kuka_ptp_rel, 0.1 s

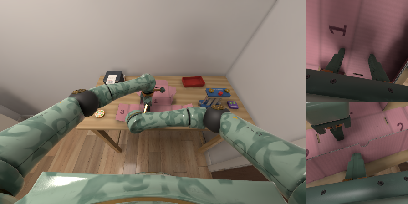R joints 61 0 -98 89 67 -125 140, 422 23 861, 53 -24 -81, -12 -97 21, 0. L joints 67 6 -84 56 93 -92 -11, 526 45 835, 0 0 -100, -100 -1 0, 54. Torso joints 380. Base. Head 2 53. Camera 124 3 1409, 60 2 -80, 4 -100 0

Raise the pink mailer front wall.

R: PTP_REL {A1 0.00, A2 -0.01, A3 0.02, A4 -0.07, A5 -0.03, A6 0.08, A7 -0.09}
L: PTP_REL {A1 0.00, A2 -0.06, A3 0.02, A4 -0.16, A5 0.01, A6 0.03, A7 -0.11}
